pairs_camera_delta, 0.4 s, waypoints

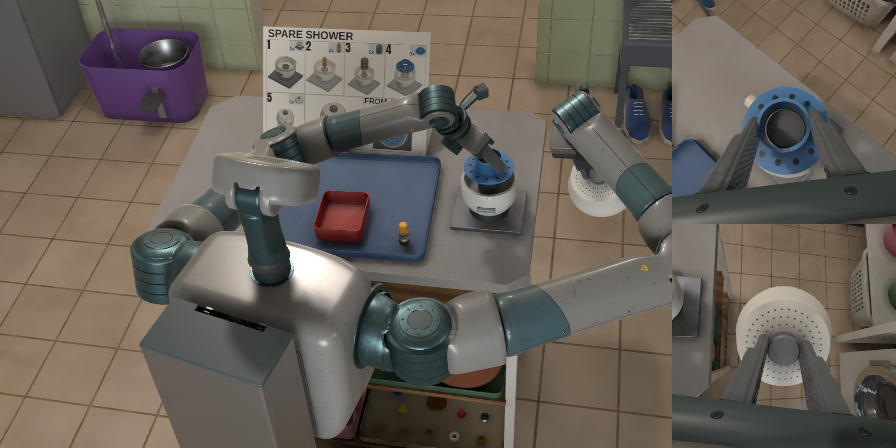R 522 -103 1887, 38 33 86, 90 7 -43, 37. L 334 -142 2073, 52 35 78, 59 52 -62, 58. Base. Camera 1537, -11 -71 -70

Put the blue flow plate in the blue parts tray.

R: position x=+0 y=+0 z=+0 rotation rx=-0.1 ry=+0.0 rz=-0.1 grip=-10 | L: position x=-69 y=-30 z=+12 rotation rx=+0.1 ry=+0.1 rz=-0.1 grip=-10 | base forward=+0 left=+0 turn_left=+0.0
